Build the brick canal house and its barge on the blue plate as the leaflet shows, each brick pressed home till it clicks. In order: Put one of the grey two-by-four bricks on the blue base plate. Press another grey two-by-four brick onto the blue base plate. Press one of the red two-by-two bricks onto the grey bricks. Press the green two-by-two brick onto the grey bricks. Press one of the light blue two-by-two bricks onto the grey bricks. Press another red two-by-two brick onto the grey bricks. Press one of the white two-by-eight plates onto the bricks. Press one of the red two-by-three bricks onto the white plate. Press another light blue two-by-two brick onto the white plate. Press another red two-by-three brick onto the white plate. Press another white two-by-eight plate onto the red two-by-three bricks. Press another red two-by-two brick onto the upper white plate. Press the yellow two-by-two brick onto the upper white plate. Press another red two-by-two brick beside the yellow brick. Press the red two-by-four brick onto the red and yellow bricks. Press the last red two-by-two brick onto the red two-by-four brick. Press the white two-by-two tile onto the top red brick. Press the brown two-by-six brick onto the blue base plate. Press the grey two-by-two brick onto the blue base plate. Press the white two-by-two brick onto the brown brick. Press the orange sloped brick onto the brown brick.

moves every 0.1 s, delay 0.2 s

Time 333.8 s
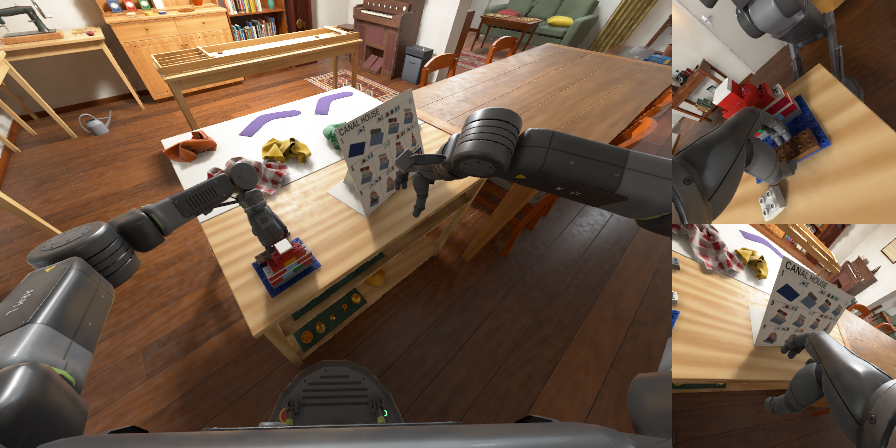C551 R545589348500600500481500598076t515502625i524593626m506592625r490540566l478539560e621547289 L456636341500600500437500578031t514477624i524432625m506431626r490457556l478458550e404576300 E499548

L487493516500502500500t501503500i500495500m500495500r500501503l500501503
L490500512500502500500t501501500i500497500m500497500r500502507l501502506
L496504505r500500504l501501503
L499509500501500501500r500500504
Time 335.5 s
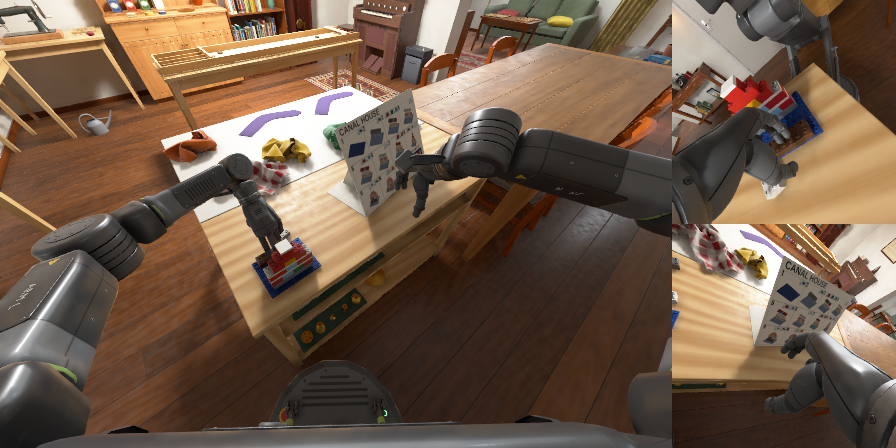C551 R545589348500600500481500598076t515502625i524593626m506592625r490540566l478539560e621547288 L452633346500600499440501580041t515480624i524424626m506425627r490460566l479461560e407574302 E499548

L496509503501500501500i500503499m500502498
L498517502502500502500
L499516501502500502500
L499517500503500502500
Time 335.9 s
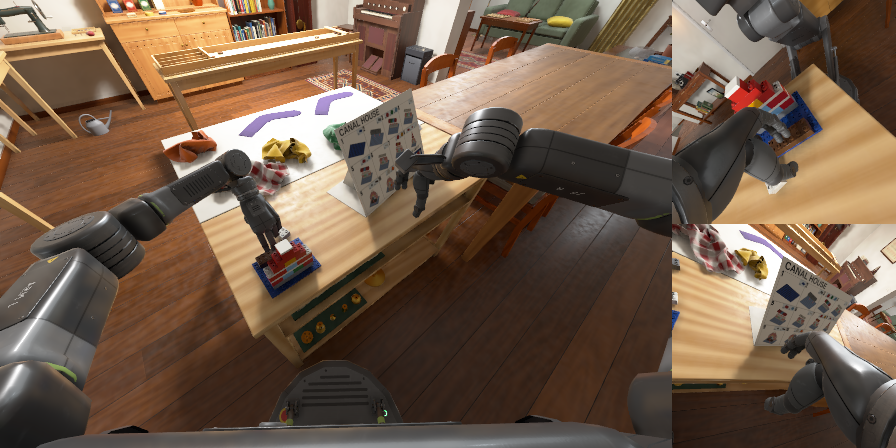C551 R545589348500600500481500598076t515502625i524593626m506592625r490540566l478539560e621547289 L451634348500600500439500580039t515480624i524426625m506426625r490460566l479461560e407574303 E499548

Li500501501m500500501
L498516501
L498509500500499501500
L498502499499499500500
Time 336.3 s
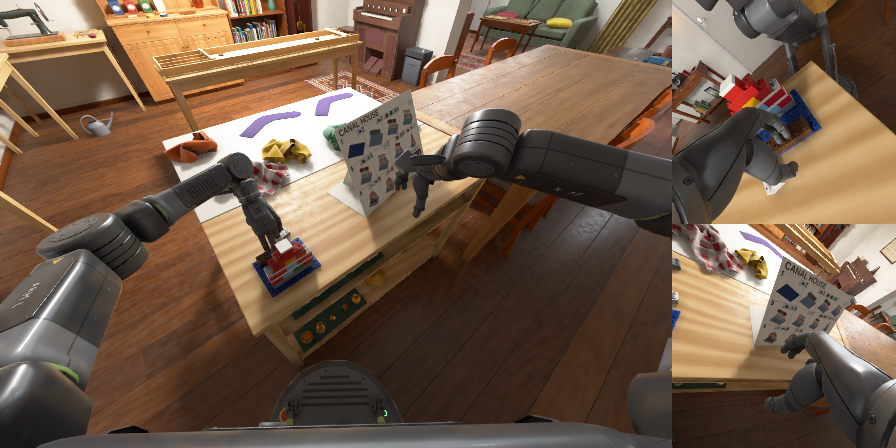C550 R545589348500600500481500598076t515502625i524593626m506592625r490540566l478539560e621547290 L451634349500600502440498580037t515480624i524428624m506428624r490460566l479461560e407575304 E499548

L498496500i500498502m500497502
L499491499500500500500
L503491494
L507497489501500500500i500501499m500500499
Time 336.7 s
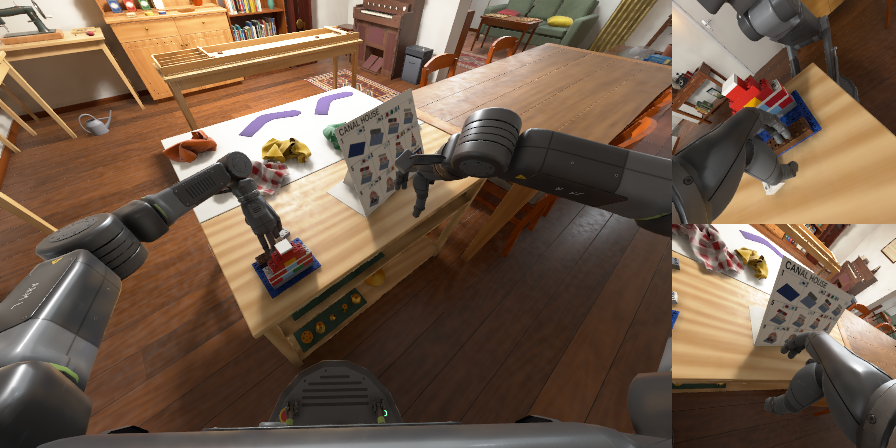C551 R545589348500600500481500598076t515502625i524593626m506592625r490540566l478539560e621547288 L451632348500600499439501579039t515480624i524426626m506426626r490460566l479461560e407574302 E499548

L505509492502500501500m500501499
L502517498502500501500e501504499
L500516500502500501500
L499517501503500502500
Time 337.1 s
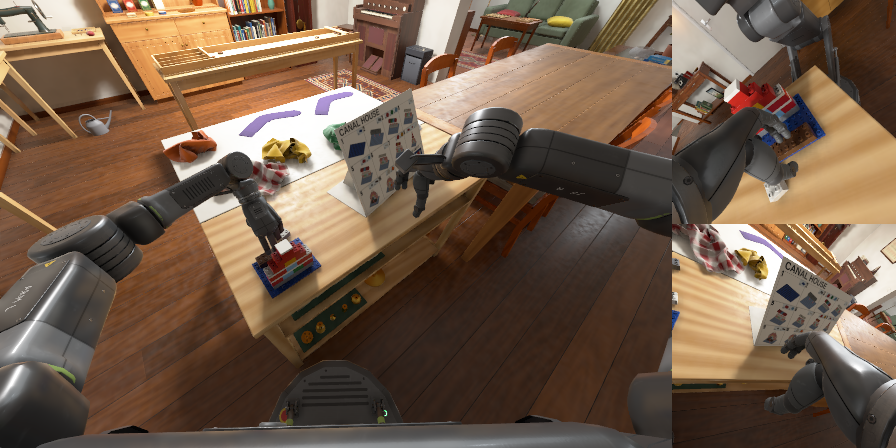C551 R545589348500600500481500598076t515502625i524593626m506592625r490540566l478539560e621547289 L453634346499600501439499579038t515480624i524428625m506427625r490460566l479461560e406575302 E499548

L499517501i499498501
L499516501m500498501
L499509500500500500500i499497502m500497501
L499501499499500499500m500496501
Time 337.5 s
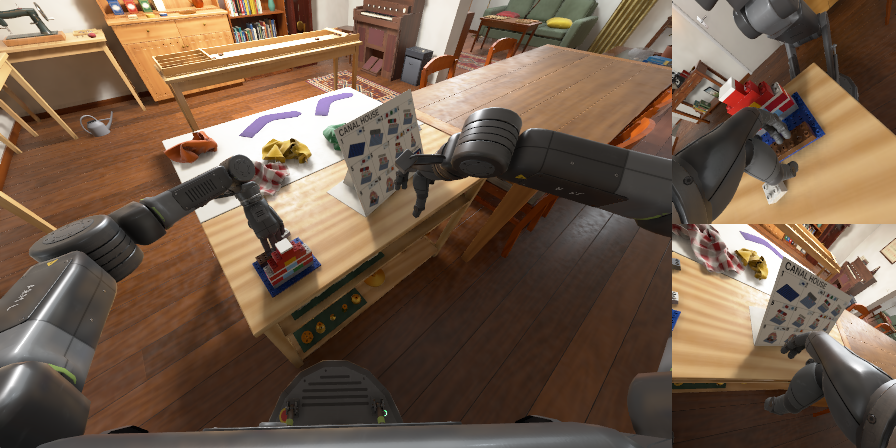C550 R545589348500600500481500598076t515502625i524593626m506592625r490540566l478539560e621547290 L453634347499600502440498580036t515480624i524429624m506429624r490460566l479461560e406575303 E499548

L499494500i499496502
L500489500500499500500i499495502m500496501
L500489500i500499500m500500501
Li501501499m500501500
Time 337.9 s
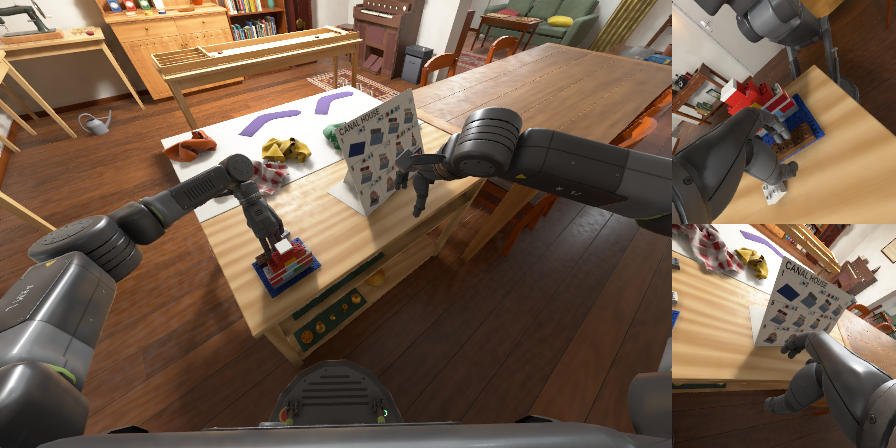C551 R545589348500600500481500598076t515502625i524593626m506592625r490540566l478539560e621547288 L453633345500600500440500580039t515480624i523426626m506426625r490460566l479461560e406574301 E499548

Li501502499
Lm500501499
hold
hold
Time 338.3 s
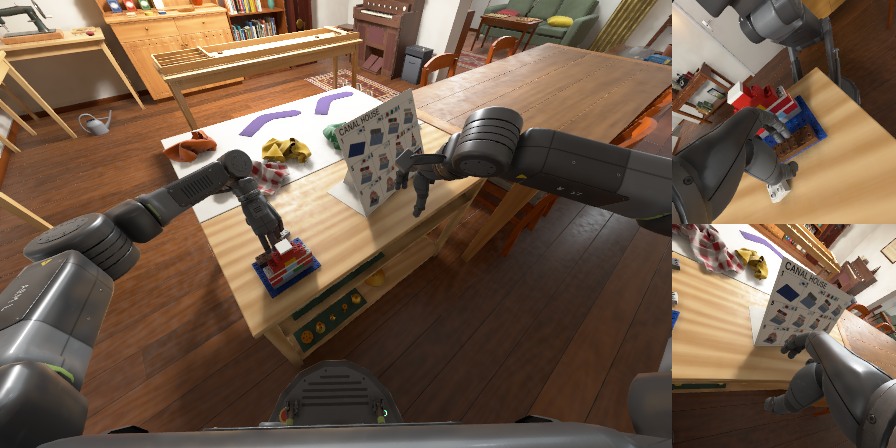C551 R545589348500600500482500598076t515502625i524593626m506592625r490540566l478539560e621547289 L453631345500600500439500579039t515480624i524427625m506426625r490460566l479461560e405574301 E499548

L498498502500497500500t500506500i500494500m500494500
L497498505500492501500t500508500i500492500m500492500
L495497509499487501500
L493497511499484501500
L492496513499481501500t500501500
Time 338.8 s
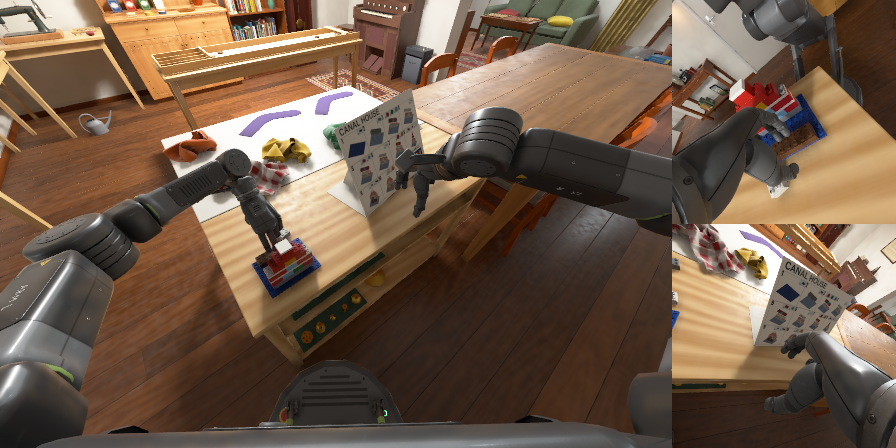C551 R545589348500600500481500598076t515502625i524593626m506592625r490540566l478539560e621547289 L452630348499600499431500572052t515487624i524420625m506419625r490460566l479461560e405573301 E499548

L492496513499481501500
L492496513499481501500e496496499
L493497513499481501500e496496499
L493496514499481501500e497497499
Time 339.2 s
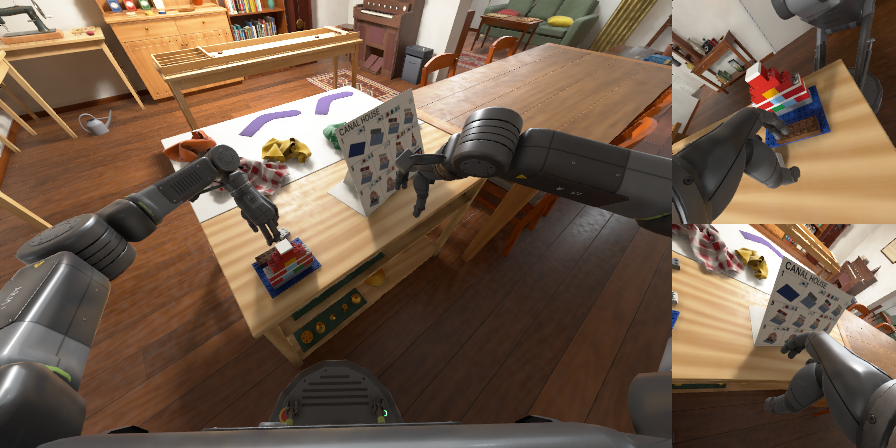C551 R545589348500600500481500598076t515502625i524593626m506592625r490540566l478539560e621547289 L449629353498600497416500554054t515488624i524419625m506419625r490460566l479461560e403573300 E499548

L493496514499481500500e497498499
L492496513498481500500
L492496513498481500500
L492496514499481501500
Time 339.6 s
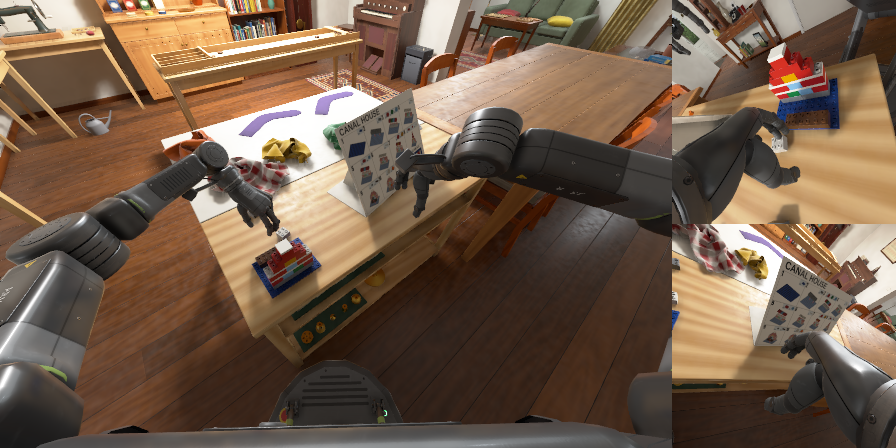C551 R545589348500600500481500598076t515502625i524593626m506592625r490540566l478539560e621547289 L446628360499600494403500525054t515488624i524419625m506419625r490460566l479461560e402572300 E499548

L492496513499481501500
L493496513499482500500
L492496513499481500500
L492497513498481500500
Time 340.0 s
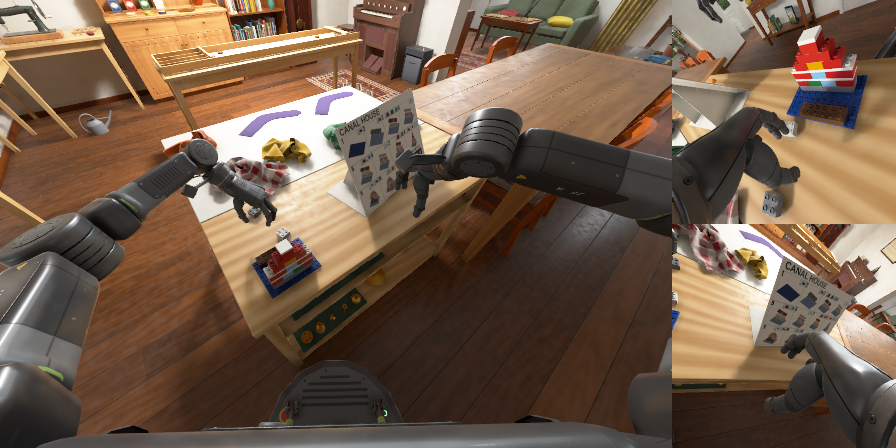C551 R545589348500600500481500598076t515502625i524593626m506592625r490540566l478539560e621547289 L443627366500600491400500497054t515488624i524419625m506419625r490460566l479461560e400571299 E499548

L492496513498481499500
L493496513499481499500
L492496513499481500500
L493496513499481500500e496495499
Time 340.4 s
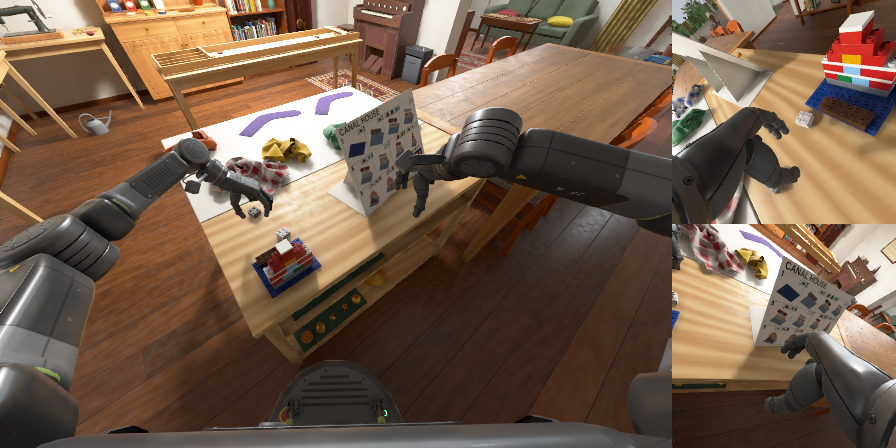C551 R545589348500600500481500598076t515502625i524593626m506592625r490540566l478539560e621547288 L440626371504599489404500472054t515488624i524419625m506419625r490460566l479461560e399571298 E499548

L492496514499481499500
L492496513499481499500
L492497512499481499500
L493497513499482499500
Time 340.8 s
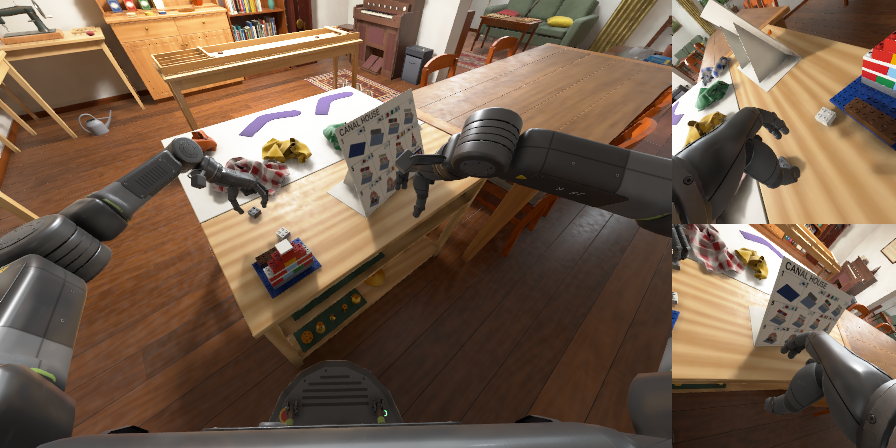C551 R545589348500600500481500598076t515502625i524593626m506592625r490540566l478539560e621547289 L437624377508599488415500447054t515488624i524419625m506419625r490460566l479461560e397570297 E499548

L492499513499482499500
L493504512499483499500
L494510509499485499500
L497514506500490500500
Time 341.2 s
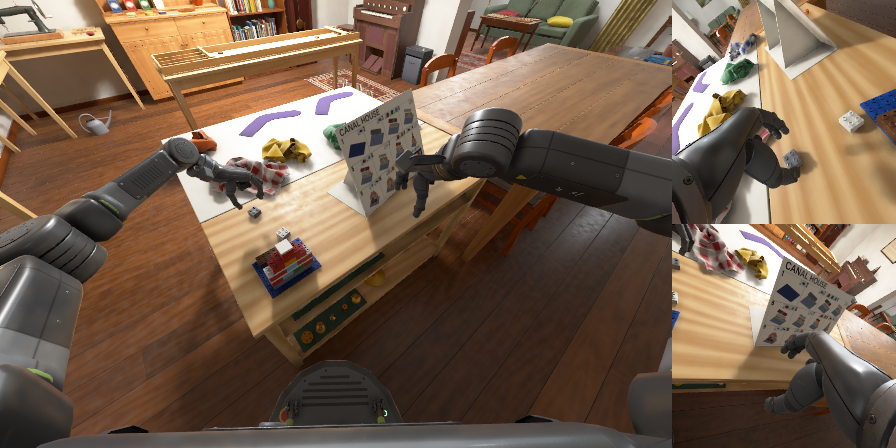C551 R545589348500600500481500598076t515502625i524593626m506592625r490540566l478539560e621547289 L433625384513599489435500424054t515488624i524419625m506419625r490460566l479461560e397570296 E499548

L498514502500495500500
L500509500
L500505499
hold
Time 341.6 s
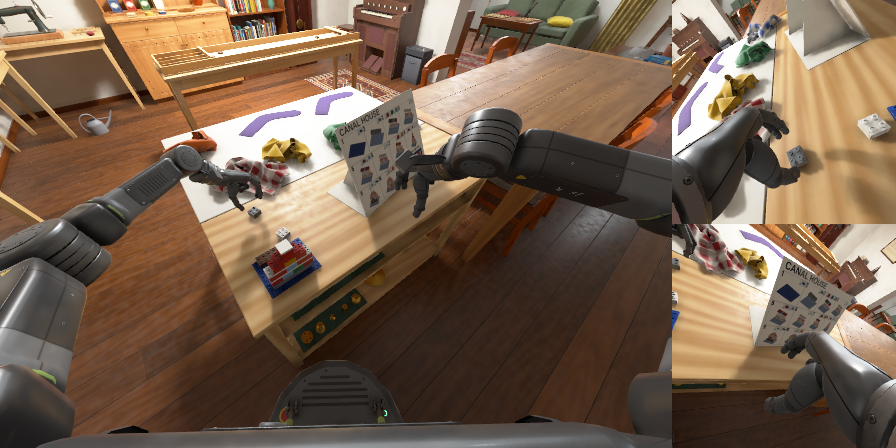C551 R545589348500600500481500598076t515502625i524593626m506592625r490540566l478539560e621547288 L432630385515598489443500418054t515488624i524419625m506419625r490460566l479461560e398572296 E499548

hold
hold
hold
hold
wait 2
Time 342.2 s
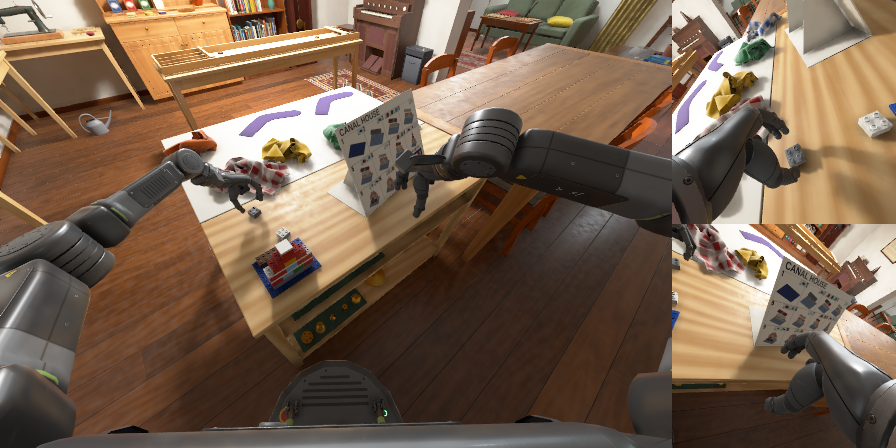C551 R545589348500600500481500598076t515502625i524593626m506592625r490540566l478539560e621547289 L432631385515598490443500418054t515488624i524419625m506419625r490460566l479461560e398572296 E499548

L499506500t500495500i500505500m500505500
L499513500
L499516499501499500500t500495500i500505500m500505500
L500514499t500496500i500505500m500505500e502504501
L500510499t500496500i500505500m500504500
